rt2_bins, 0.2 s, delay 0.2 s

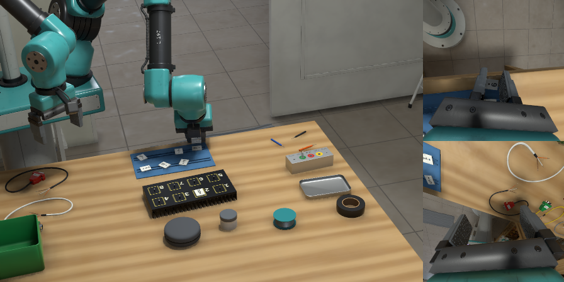R 568 39 149, 0 0 -100, 42 -91 0, 94. L 529 393 20, -43 20 -88, 38 93 2, 26. Camera 2054 -139 947, -81 30 -51, 38 92 -5

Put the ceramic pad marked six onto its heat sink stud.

0 128 128 128 128 128 128 0 128 128 130 128 128 128 196
